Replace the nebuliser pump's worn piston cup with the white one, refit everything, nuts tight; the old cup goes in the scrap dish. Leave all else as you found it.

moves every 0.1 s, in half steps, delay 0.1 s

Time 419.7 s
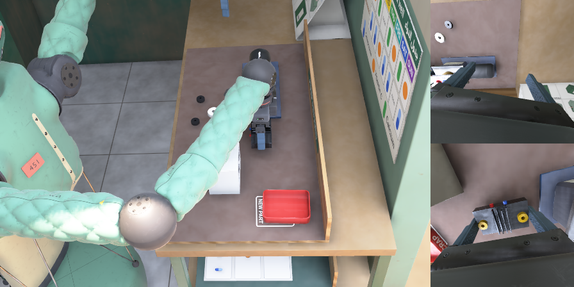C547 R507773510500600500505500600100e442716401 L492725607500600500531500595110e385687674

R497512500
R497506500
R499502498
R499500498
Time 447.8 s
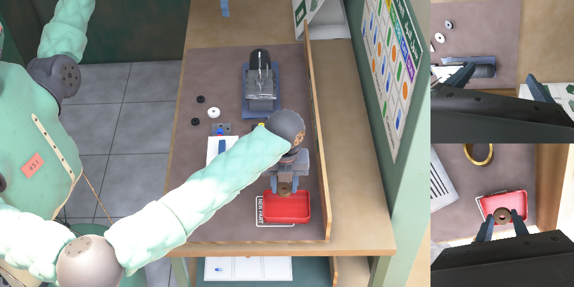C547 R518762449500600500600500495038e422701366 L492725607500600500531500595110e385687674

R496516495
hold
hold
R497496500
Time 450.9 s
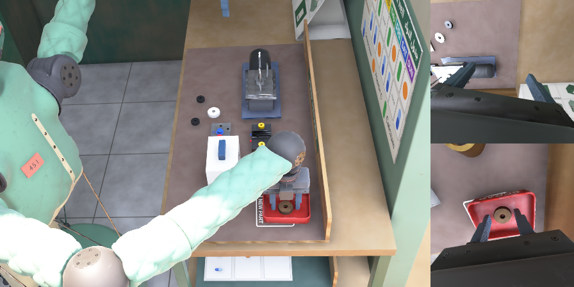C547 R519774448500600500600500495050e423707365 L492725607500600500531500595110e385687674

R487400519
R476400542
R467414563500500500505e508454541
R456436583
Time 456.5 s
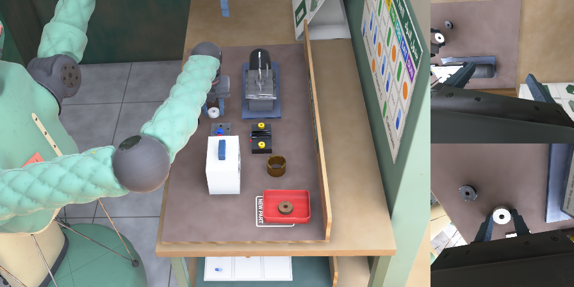C547 R473778541500600500600500495039e441695421 L492725607500600500531500595110e385686674

R497496500500500500495
hold
R497496500500500500495
R499498498499500498504
hold
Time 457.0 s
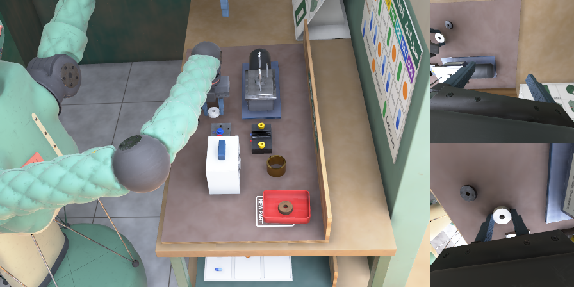C547 R472778542500600500600500495038e441695422 L492725607500600500531500595110e385686674

hold
R502476499
R508452501
R526428506
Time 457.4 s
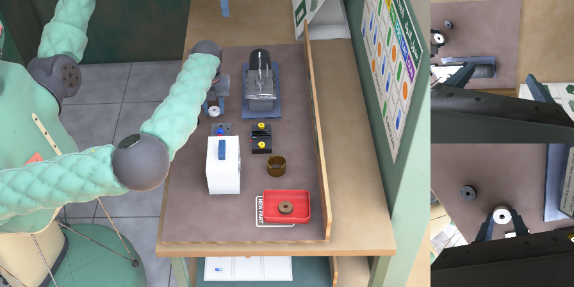C547 R473775542501600500600499495038e441694422 L492725607500600500531500595110e385687674

R543416508
R555412512e497484534
R559414514e498484541
R562414514e500488547
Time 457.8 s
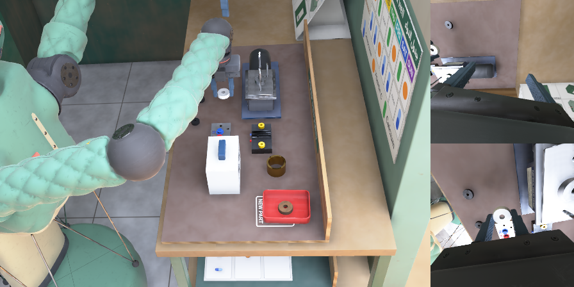C547 R483759544500600500600500495038e439690425 L492725607500600500531500595110e385686674

R565414515e500494552
R569416514e500496559
R568420515e500498564
R558434512e501502563
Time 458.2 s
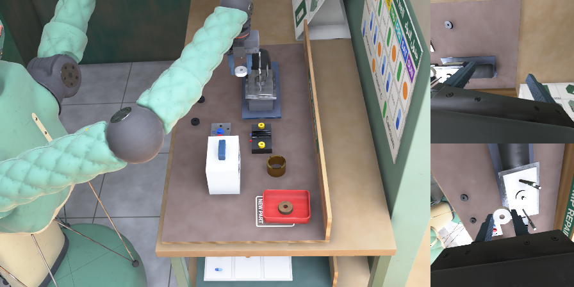C547 R497742547500600500600500495038e438686433 L492725607500600500531500595110e385686674

R549448509e502506560
R539464506e503510552
R528478505e503512545
R517490503
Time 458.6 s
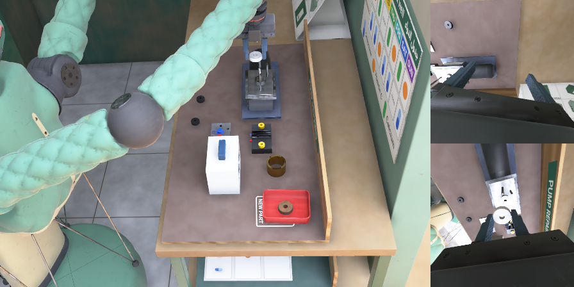C547 R508733549500600500600500495038e438684442 L492725607500600500531500595110e385686674

R508500501
R502504499
R497506500
R496504498
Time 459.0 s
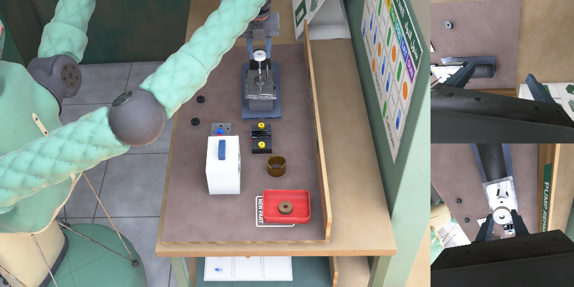C547 R510733550500600500600500495038e438685445 L492725607500600500531500595110e385686674

R496502498
R498500497
hold
hold
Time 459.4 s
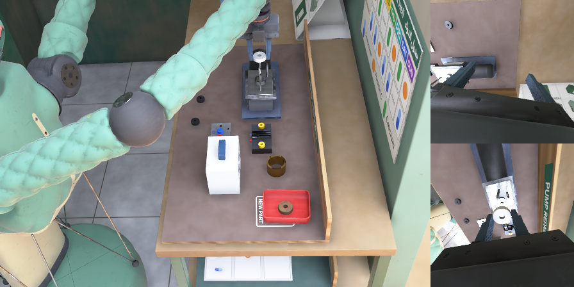C547 R510734550501600500600499495038e438686444 L492725607500600500531500595110e385686674

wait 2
R496516498
R495536496
R498552497
R498552497
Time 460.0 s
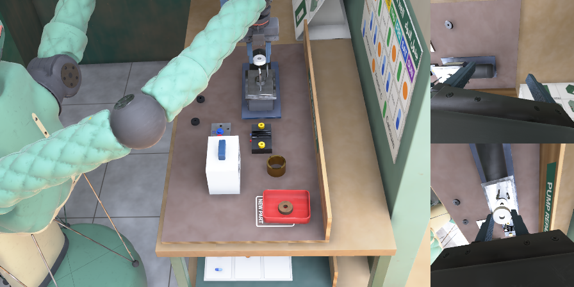C547 R510738549501600500600499495038e439687443 L491725607500600500531500595110e385686674

R497546500
R497534500
R496524501
R496516498
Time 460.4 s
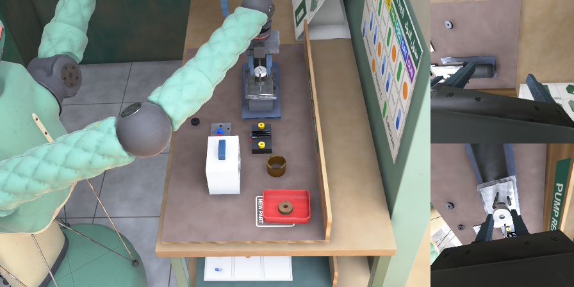C547 R510748549500600500600500495038e441692442 L492725607500600500531500595110e385686674

R496512498
R498510497
R496510498
R497508500
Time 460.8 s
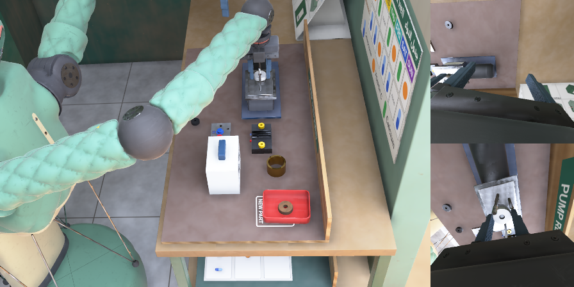C547 R510752549501600500600499495038e441693442 L492725607500600500531500595110e385686674

R497504500
hold
hold
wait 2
R497498500501500502517
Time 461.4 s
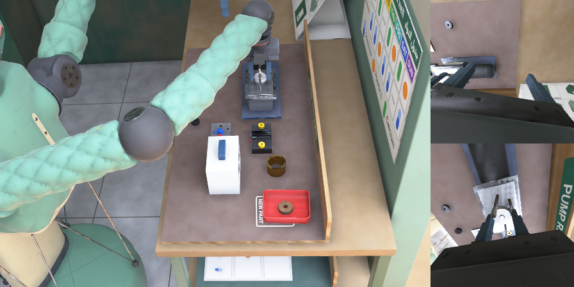C547 R510753549500600500600500495038e441694442 L492725607500600500531500595110e385686674

hold
hold
hold
R498486497
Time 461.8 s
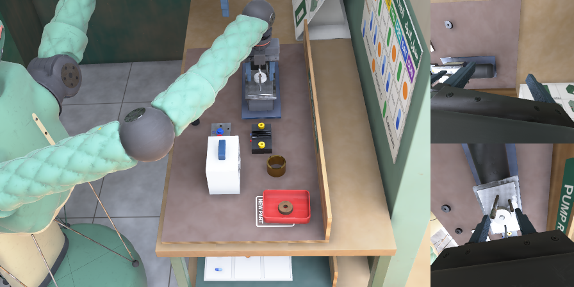C547 R510754550499600500600501495055e442695442 L492725607500600500531500595110e385686674

R496466495
R498450484
R501448460
R504460433499502498513
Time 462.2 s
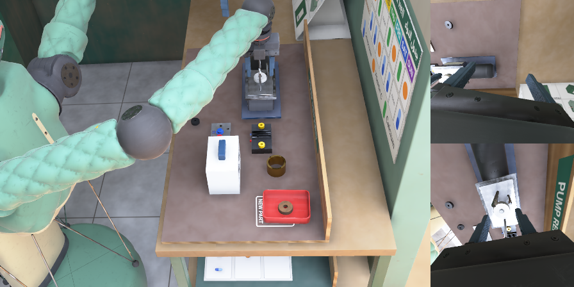C547 R510747548500600500600500495055e441692441 L492725607500600500531500595110e385686674

R508476408e496492439
R507496397500500500500e497502428
R507508394e498512425
R507518397e497520428
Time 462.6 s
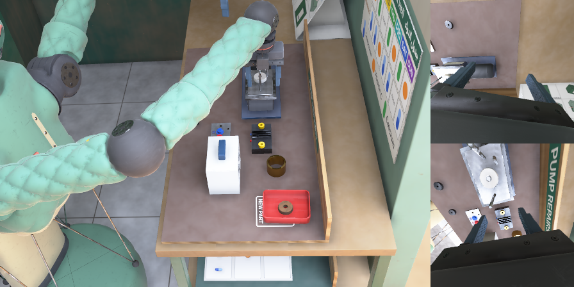C547 R512744529500600500600500495068e439688426 L491725607500600500531500595110e385686674

R508520398e496520429
R507526397e496524429
R506528399e494526433
R506534399e493530436
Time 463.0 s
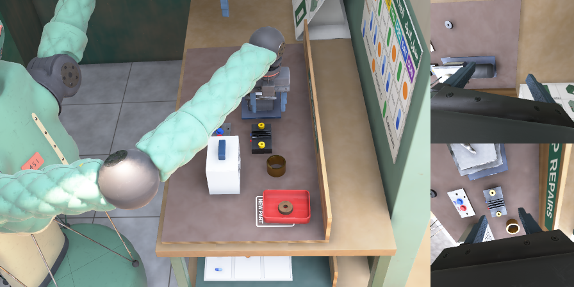C547 R513749508500600500600500495068e437691408 L492725607500600500531500595110e385687674

R509536403e491528440
R506540409
R504538420
R502534442
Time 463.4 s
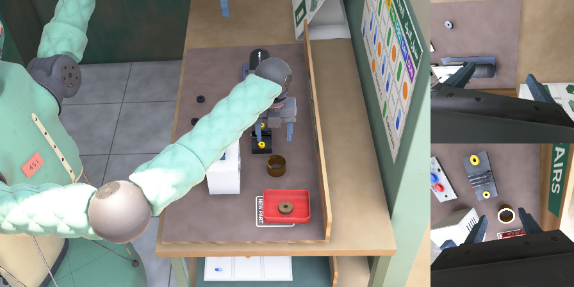C547 R515758488500600500600500495068e433695393 L492725607500600500531500595110e385687674

R500526466
R498520484
R498514494
R499508498
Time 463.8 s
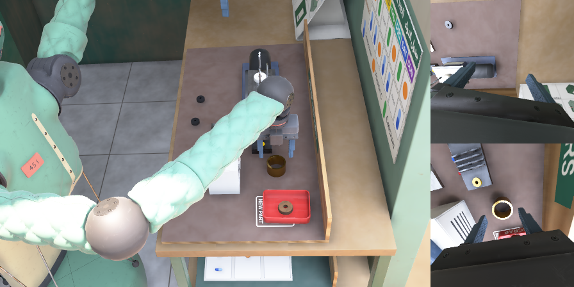C547 R516764481500600500600500495068e432699386 L492725607500600500531500595110e385687674

hold
hold
hold
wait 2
R498512497
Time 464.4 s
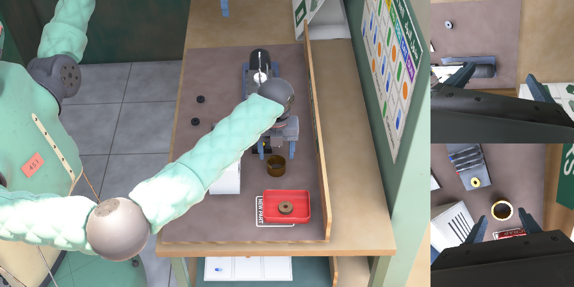C547 R516765481500600500600500495068e432699386 L492725607500600500531500595110e385687674

R498526497
R498534497
R497530500
R497524500
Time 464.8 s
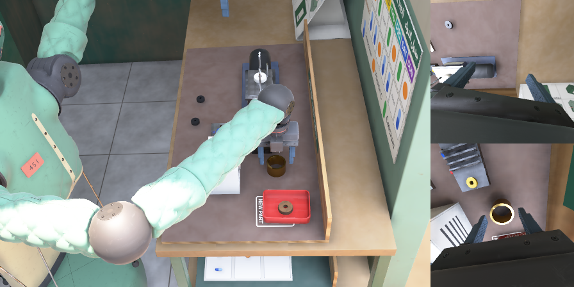C547 R516770481500600500600500495068e433702386 L492725607500600500531500595110e385687674

R497516500
hold
hold
R496496498502500499460
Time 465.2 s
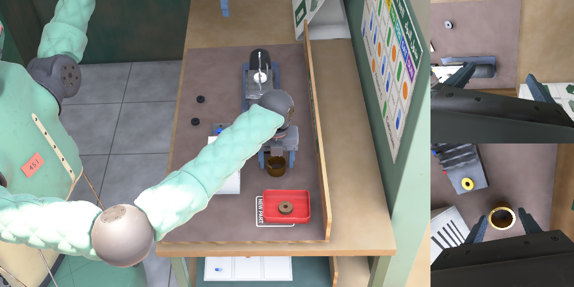C547 R516774481500600500600500495068e433704385 L492725607500600500531500595110e385687674

R496498498500500500460
R499498498500500500460
R499496498500500500460
R497496500500500500490
